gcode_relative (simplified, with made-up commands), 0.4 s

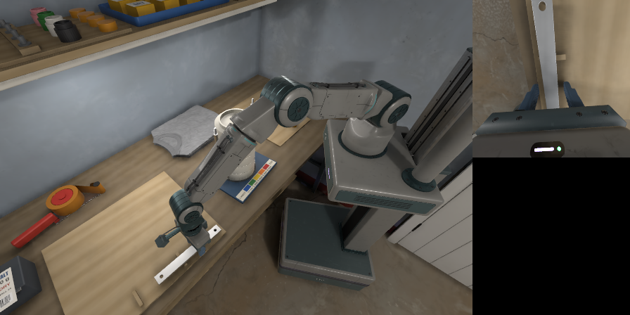R 574 427 31, 3 6 -100, 84 -54 -1, 50. Base. Camera 368 668 736, 17 -67 -73, -98 -21 -3

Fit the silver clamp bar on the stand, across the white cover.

G91 G1 X0.2 Y0.3 Z-1.0 A0.0 B0.0 C0.0 S0.2
